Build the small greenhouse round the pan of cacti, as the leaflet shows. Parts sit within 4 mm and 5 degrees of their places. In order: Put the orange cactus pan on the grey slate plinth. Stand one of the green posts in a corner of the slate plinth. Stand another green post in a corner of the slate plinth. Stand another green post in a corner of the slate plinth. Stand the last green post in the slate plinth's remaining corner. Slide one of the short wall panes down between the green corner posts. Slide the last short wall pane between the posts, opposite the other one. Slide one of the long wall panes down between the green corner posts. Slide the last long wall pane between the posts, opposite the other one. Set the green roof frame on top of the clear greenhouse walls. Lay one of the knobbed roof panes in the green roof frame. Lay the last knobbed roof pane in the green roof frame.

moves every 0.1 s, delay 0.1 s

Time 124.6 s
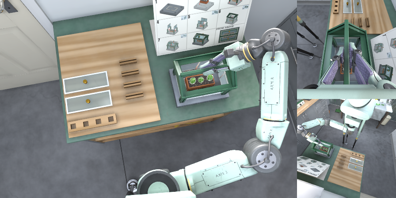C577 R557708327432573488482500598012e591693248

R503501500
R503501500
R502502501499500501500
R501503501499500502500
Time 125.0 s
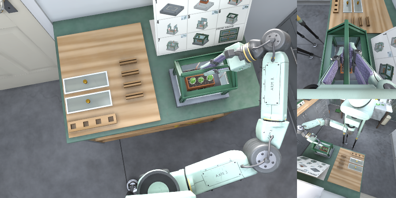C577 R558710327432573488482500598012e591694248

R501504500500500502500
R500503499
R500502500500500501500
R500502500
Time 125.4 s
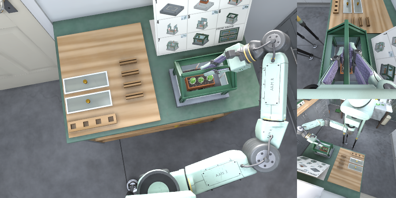C577 R558711327430571488482500598012e592695249

R500501500
hold
hold
R500500500
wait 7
R500500500500500500520
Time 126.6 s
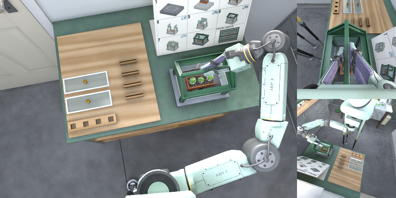C577 R558711327430570488482500598012e592696249

hold
hold
hold
hold
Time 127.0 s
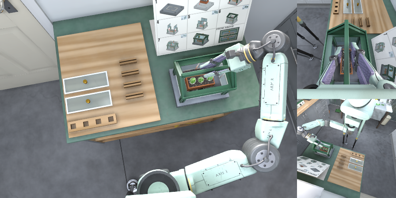C577 R558711327430570487482500598027e592696249

hold
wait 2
R500495500
R500489500
R500480499
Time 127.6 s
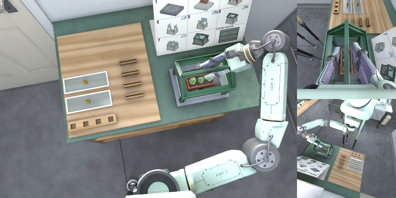C577 R558711327430570488482500598032e592696249

R499475499
R494475500500502499500
R487481500499504499500
R477487500499508499500
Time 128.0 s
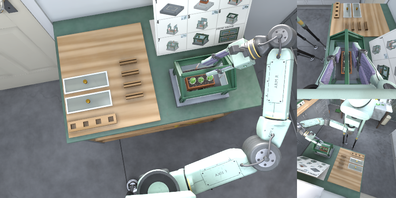C577 R557701327430571488484500599032e590691250

R468493500498511498500e501487483
R458499499498514497500e502486478
R453504499498517497500e502486477
R450508499498518497500e501488479
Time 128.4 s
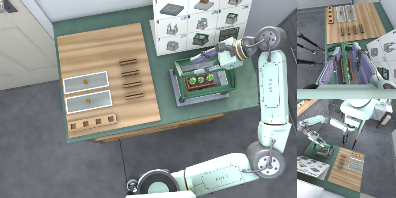C577 R543698327432573497499503600032e590685244

R451511499498518497500e501495487
R450513499498518497500e500496492
R451514500498517497500e500498498
R451515499498517497500e499499504
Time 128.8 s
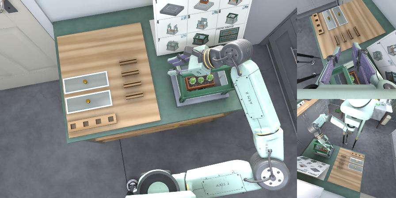C577 R522702327437577512526506596032e590681238

R452516499498517498500e498501510
R452516499498517497500e496502518
R451517499498518497500e492500526
R451517499498517497500e489497531
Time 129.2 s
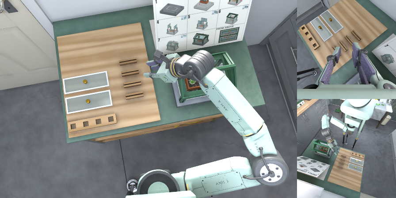C577 R500709326446580525550507586032e589681243

R451517499498517497500e484495537
R451518499498518497500e477494543
R451519499499517497500e471494547
R451519499499517497500e464497552
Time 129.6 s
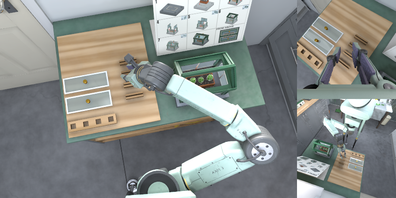C577 R479717326458584534571507570032e581678259

R453519499498517497500e458502554
R451520499498518497500e449507557
R453520499498517497500e443514555
R453519499498517497500e438519551
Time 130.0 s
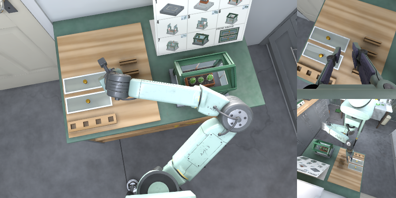C577 R457725326472587541587504549032e563679283

R453520498498517497500e434515542
R459518498498515497500e442504527
R467514499499512498500
R477510499499508499500
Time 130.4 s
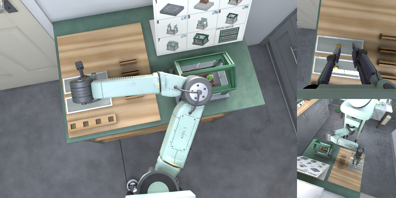C577 R438734326487589543596501527032e536684302

R486506499500505499500
R494502500500502500500
hold
hold
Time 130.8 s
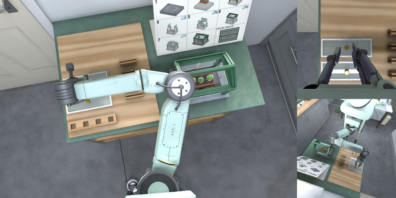C577 R430737325492590543598500518032e525683304

hold
hold
R500506502500500500505
R500512504
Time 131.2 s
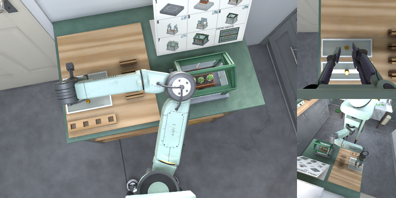C577 R430737326492590543598500518032e526683304

R500521505
R500527504
R500524502
R500515501
